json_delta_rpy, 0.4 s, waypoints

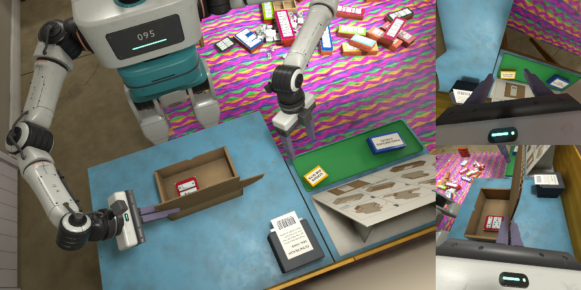R 575 -76 162, -13 69 -71, 99 2 -16, 3. L 500 344 120, 33 17 -93, -48 88 -1, 87. Base. Camera 811 48 917, -45 6 -89, 30 95 -9

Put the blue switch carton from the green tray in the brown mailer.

{"right": {"position": {"x": 0.1, "y": 0.2, "z": -1.0}, "grip": 0.04}, "left": {"position": {"x": 24.4, "y": 115.5, "z": -7.6}, "rotation": {"roll": 0.3, "pitch": -0.1, "yaw": 27.7}}}
